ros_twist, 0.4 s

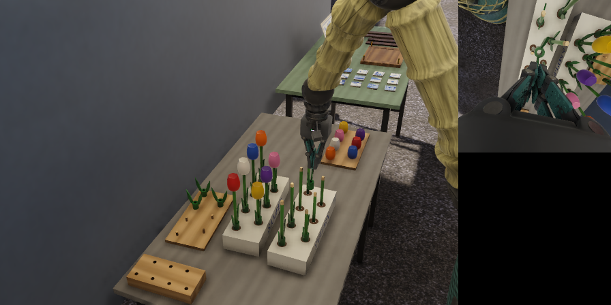R 373 -582 275, 0 1 -100, 90 -44 -1, 3. Base. Camera 619 574 1043, 1 -85 -53, -100 3 -5

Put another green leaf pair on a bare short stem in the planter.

twist: {linear: {x: 0.000, y: 0.001, z: -0.020}, angular: {x: 0.00, y: 0.00, z: -0.01}}
gripper: {position: 0.000}
cmd_vel: {linear: {x: 0.000, y: 0.000}, angular: {z: 0.000}}
